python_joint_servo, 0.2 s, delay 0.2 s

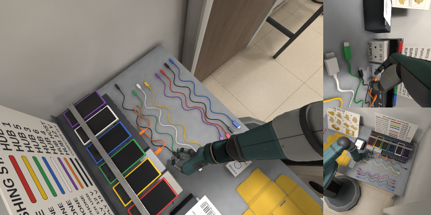R joints -63 68 110 -53 -58, 325 485 57, 67 19 -72, -28 96 0, 10, tips 15 29 124, 15 65 125, 6 44 74. Torso joints 815. Base. Camera 319 520 719, 27 -15 -95, -61 -79 -5
arm.servo_j([-1.108, 1.185, 1.918, -0.917, -1.014])
arm.gripper.move(0.010)
arm.move_thumb(0.015, 0.029, 0.124)
arm.move_index(0.015, 0.065, 0.125)
arm.move_middle(0.006, 0.044, 0.074)
torso.move(0.815)
base.move(0.000, 0.000, 0.000)

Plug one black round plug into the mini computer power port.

arm.servo_j([-1.109, 1.244, 1.879, -0.937, -1.012])
